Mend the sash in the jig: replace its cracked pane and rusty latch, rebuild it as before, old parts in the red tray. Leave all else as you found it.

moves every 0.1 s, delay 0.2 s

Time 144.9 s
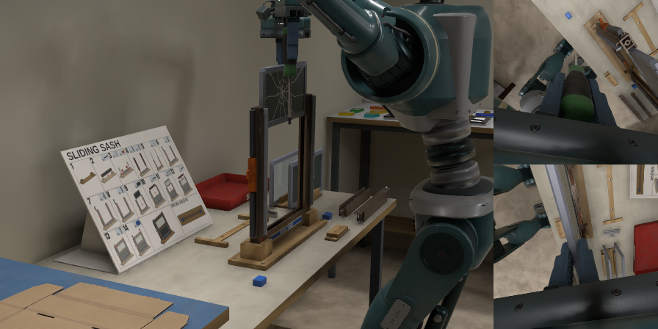C511 R523524659500600500411501546009e568478719 L523515606500600500487500599029e511470532

R498466514
R495480535500501500500e517492510
R492493555e524499521
R492501566e523507525
R492502567e522507522
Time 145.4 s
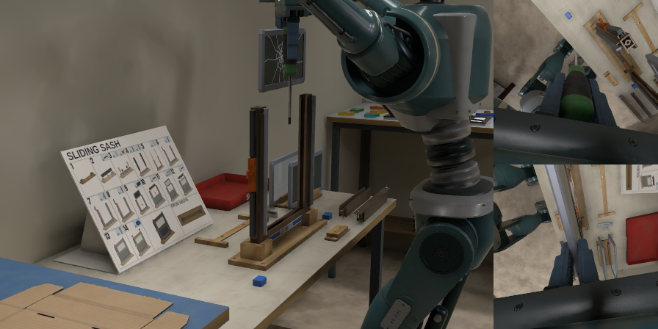C511 R522506666500600500411500545009e573471718 L524515605500600500487500599029e511470532

R492503567e521505518
R492502566e517506515
R492502567e511509512
R491503567e506510509
R489506566501500501500e502511507
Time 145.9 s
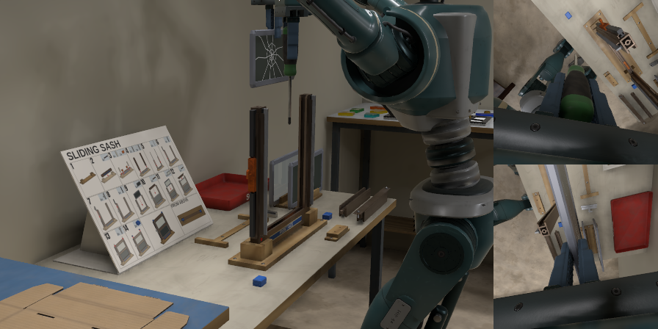C511 R518507701500600499411500546009e584475729 L524515606500600500487500599029e511470532

R488511564502500502500e499512506
R485522560503500505500e499516508
R482533555504500507500e500518509
R479543546505500509500
R477550538506500512500
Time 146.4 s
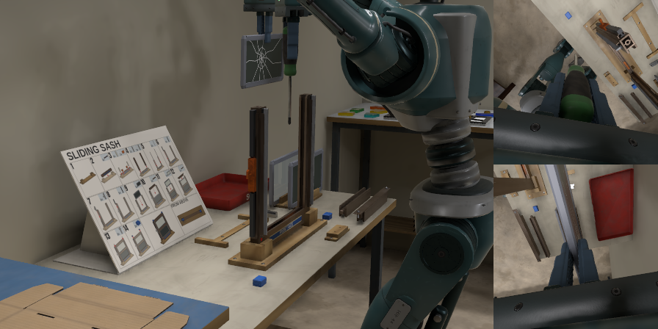C511 R512513735496600501411496546009e585481733 L523515606500600500487500599029e511470532

R476555531507500513500
R476557528507500514500
R475558526507500514500
R475557525507499514500
R475557525507499514500
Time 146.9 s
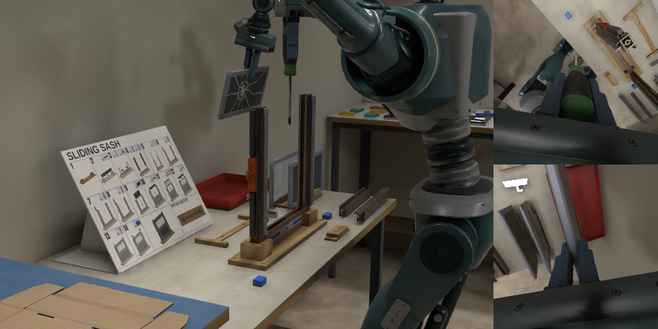C511 R501539756477596512415474545009e587495739 L523515606500600500487500599029e511470532

R475556525507500514500e495528500
R476554523507500514500
R478549521507499513500
R482538516505499510500
R487525510503500508500
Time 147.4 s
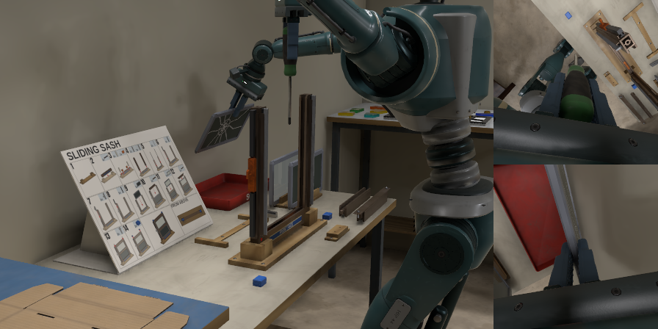C511 R488569771455586524424449540009e586511741 L523515606500600500487500599029e511470532

R492511503502500505500
hold
hold
hold
hold
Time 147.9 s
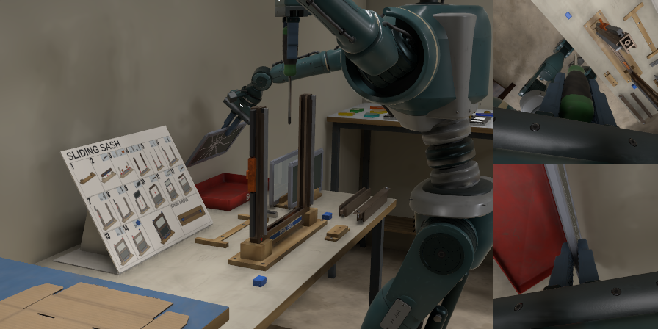C511 R484582776446579528430439537009e583520739 L523515606500600500487500599029e511470532

hold
R498498499
R498497499
hold
R500498500
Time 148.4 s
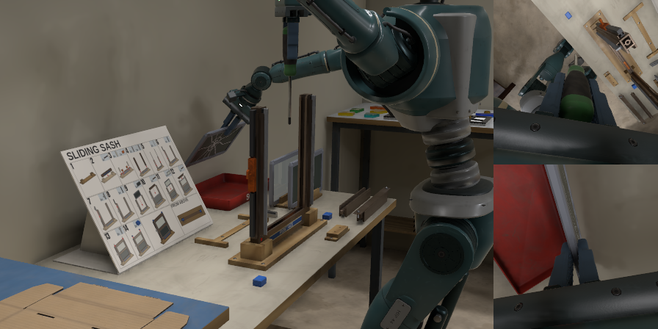C511 R483582776446579528430439537009e582520739 L523515606500600500487500599029e511470532

hold
hold
R500512500
R500526499
R500537499
R500538500
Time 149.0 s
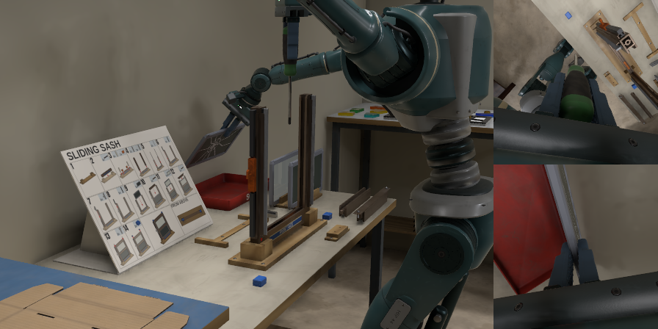C511 R483585776446579528430439537009e582521738 L524515606500600500487500599029e511470532

R500535499500500501500
R500529499e490516491
R500521499
R500515499
R501511500
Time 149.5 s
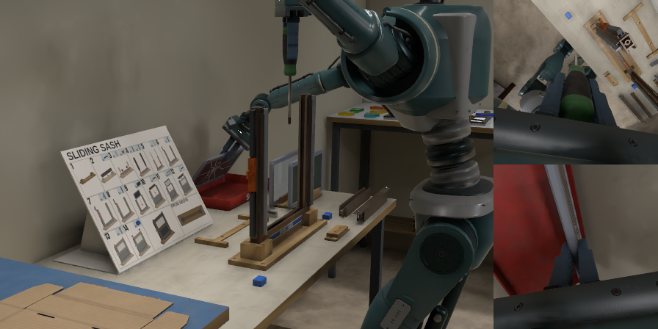C511 R483604775445579528430439537009e577531733 L523515606500600500487500599029e511470532

R500510500500500500540
R500507501500500500540
R500503500500500500540
R500500500501500500540
R500499500501500500540
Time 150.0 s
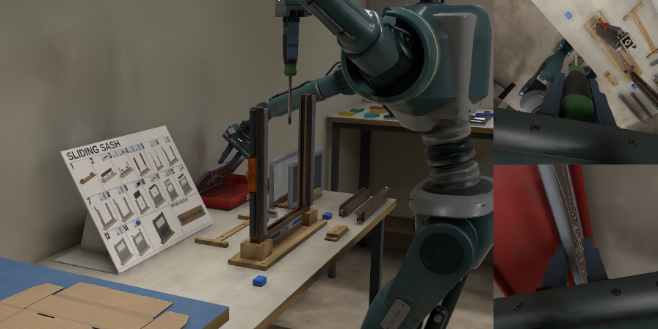C511 R483609775446579528430439537026e575536730 L524515606500600500487500599029e511470532

hold
hold
hold
hold
hold
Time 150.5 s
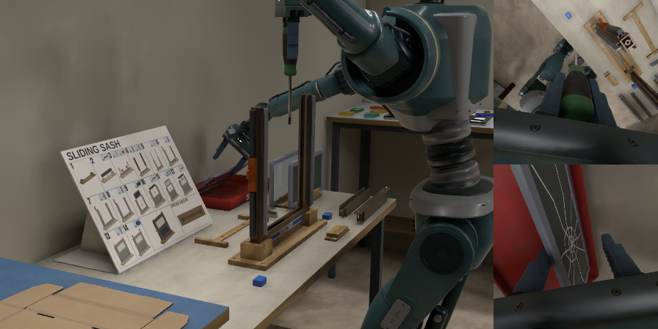C511 R483609775446579529430439537070e575536730 L524515606500600500487500599029e511470532

R501501500
R503507498498500498500
R507515496497500496500
R509519494497500495500
R510519495497500494500
R509518495497500494500
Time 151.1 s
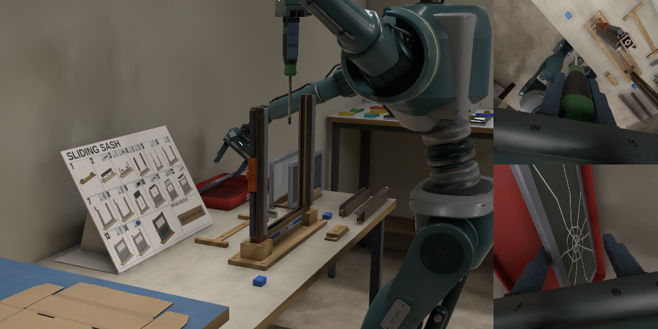C511 R485613774449582527428442538070e574537729 L523515606500600500487500599029e511470532

R510518494497500494500
R509516494498500495500
R509512496498500496500
R509506496
R508498496
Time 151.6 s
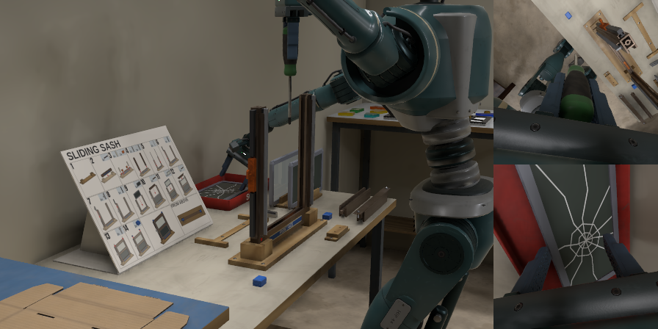C511 R490622772457587523423451541070e572542725 L524515606500600500487500599029e511470532

R506491497
R505488498
R503487499e507486511
R502487500
R501491499
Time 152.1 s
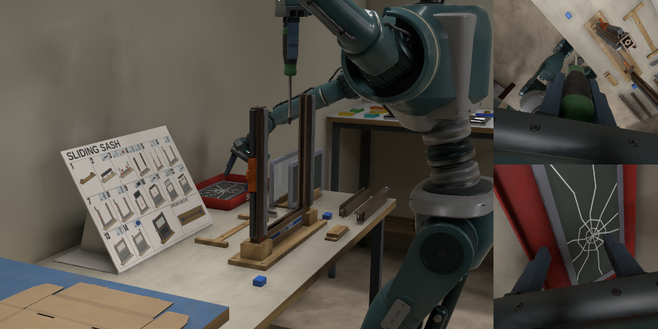C511 R493620770458588522422453541070e577539731 L524515606500600500487500599029e511470532

R501497500500500499500
hold
R499500500
hold
hold
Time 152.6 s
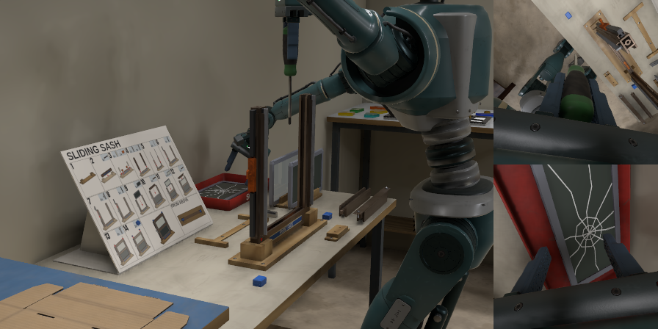C511 R493617770459588522422453541070e579535733 L524515606500600500487500599029e511470532

R501500500
hold
R501500501
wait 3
R501483500
R502464499
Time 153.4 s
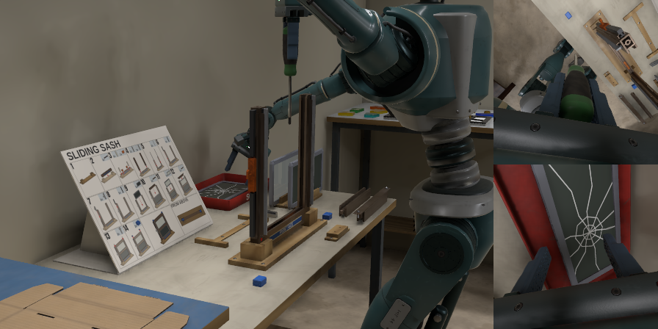C511 R493617770459588522422453541070e579535733 L524515606500600500487500599029e511470532

R503446499
R505439498500500500474e519464518
R512436497499500498500e524462516
R523441494497500495500e528465514
R541456490495500490500
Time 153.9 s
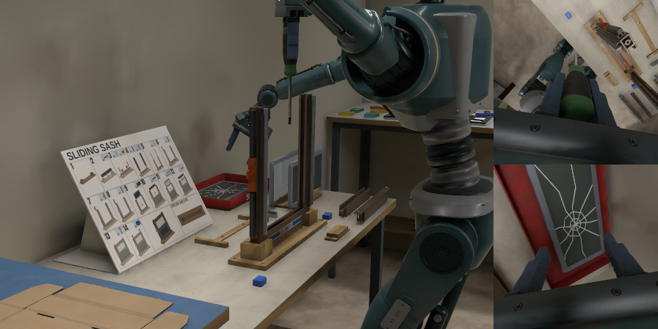C511 R495597770458588522422453541070e586523740 L524515606500600500487500599029e511470532

R557473485492500486500
R566487483491500484500
R569494482491500483500
R568498482491500483500e537493504
R563499483491500484500
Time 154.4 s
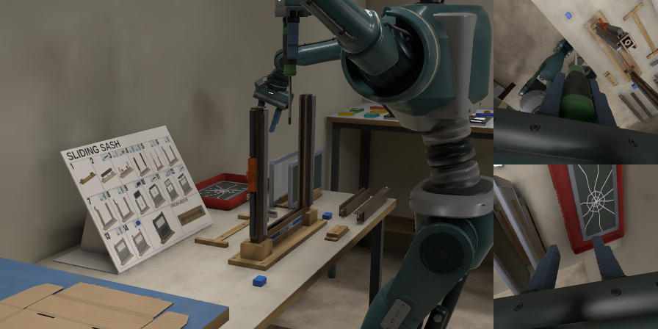C511 R517577764475596513415471544044e604511747 L524515606500600500487500599029e511470532

R550499487493500487500
R534500491495500490500
R517500495
R506501498
hold
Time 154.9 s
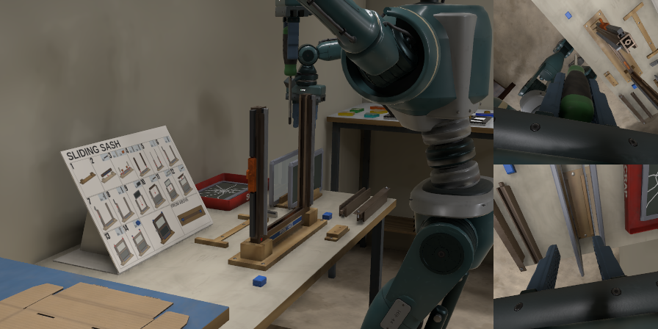C511 R545576756498600501411498546044e620509748 L524515606500600500487500599029e511470532

hold
hold
R500514499499500500496
R500529499
R500541499
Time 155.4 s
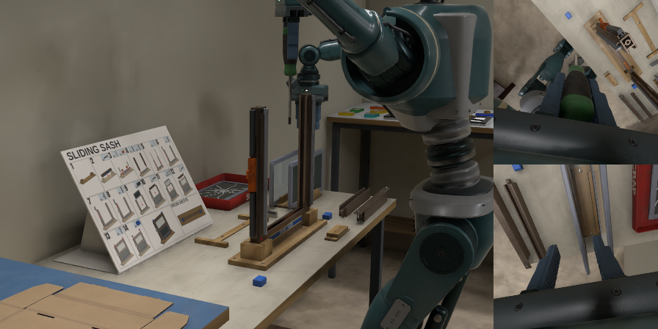C511 R547576756500600500411500546044e621509748 L524515606500600500487500599029e511470532

R499544499e490511500
R499541499e488508500
R499533499e489507500
R500524499e493509499 Le500500500
R500517500
